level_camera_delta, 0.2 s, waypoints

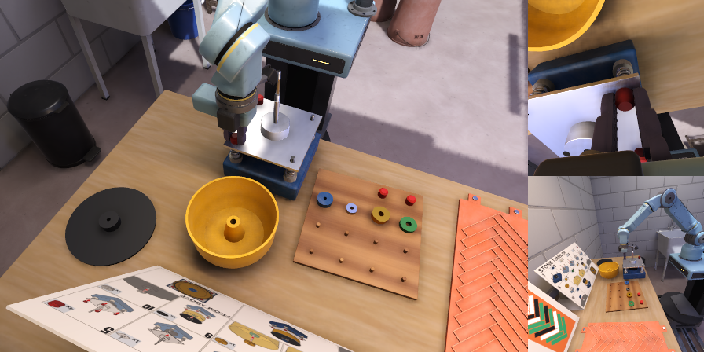R -33 485 432, 0 100 0, -91 0 41, 17. Base. Camera 605, 2 82 58, 100 -3 0

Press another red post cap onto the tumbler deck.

R500509500500500500483 B500500500
